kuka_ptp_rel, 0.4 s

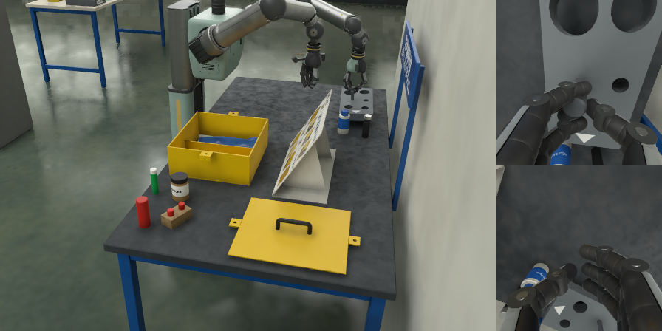R joints 125 13 -112 102 -70 31 50, 491 -30 199, -1 -1 -100, -60 80 0, 4, tips 0 -12 145, 23 9 146, 0 10 146, -23 10 147. L joints 112 9 -129 60 -69 36 -37, 674 151 133, 0 0 -100, 100 6 0, 19, tips 0 14 143, 23 4 144, 0 -22 147, -23 4 141. Torso joints 666. Base. Camera 759 -2032 912, -23 84 -49, 96 27 1

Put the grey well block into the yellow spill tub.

R: PTP_REL {A1 0.02, A2 -0.05, A3 0.02, A4 -0.03, A5 -0.02, A6 0.02, A7 0.02}
R: GRIP(4.7)
L: PTP_REL {A1 7.04, A2 5.58, A3 1.96, A4 9.60, A5 -3.21, A6 0.05, A7 -2.58}
L: GRIP(3.0)
L: SET_thumb({thumb_x 0.0, thumb_y -5.5, thumb_z -3.8})
L: SET_index({index_x 0.0, index_y 2.5, index_z -0.5})
L: SET_middle({middle_x 0.0, middle_y 5.0, middle_z -2.4})
L: SET_ring({ring_x 0.0, ring_y 4.2, ring_z -1.9})
